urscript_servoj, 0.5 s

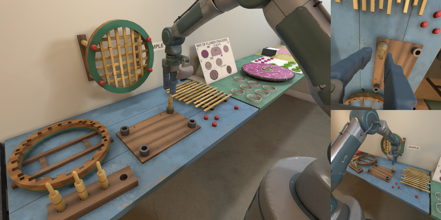R joints -2 43 78 0 59 -89, 678 24 147, -1 0 -100, -100 -2 1, 35. Torso joints 160. Base. Camera 60 455 516, 71 -45 -54, -53 -85 0
servoj([-0.0358, 0.7489, 1.3636, 0.0035, 1.0353, -1.5520])
rq_move(155)
set_torso([0.160])
set_base([0.000, 0.000, 0.0000])

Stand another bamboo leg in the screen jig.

servoj([-0.1364, 0.6190, 1.4609, 0.0044, 1.0699, -1.4519])
